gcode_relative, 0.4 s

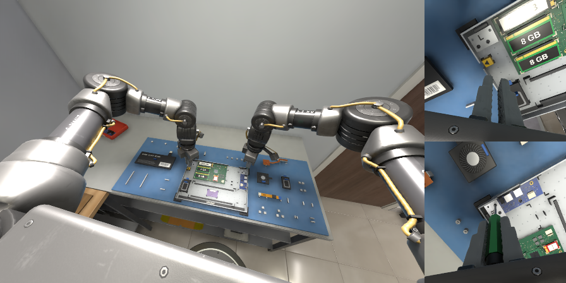R 534 -62 117, 0 0 -100, -97 25 0, 16. L 481 228 98, -8 7 -99, -62 -79 0, 9. Base. Head 14 48. Camera 126 19 693, 65 16 -74, 24 -97 0

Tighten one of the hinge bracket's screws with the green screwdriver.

T1 G91 G1 X0.0 Y0.0 Z0.0 A0.0 B0.1 C-43.7 S0.0
T2 G91 G1 X0.0 Y0.0 Z0.0 A0.0 B0.0 C0.0 S9.5
